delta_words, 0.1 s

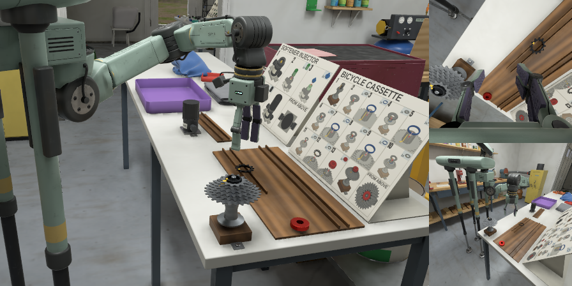R 86 366 947, 0 100 0, 49 0 87, 63. Base. Camera 1322, 2 37 93, 100 -5 0

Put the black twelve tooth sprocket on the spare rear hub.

R right 9 down 26 away 48 cw 9 B500500500
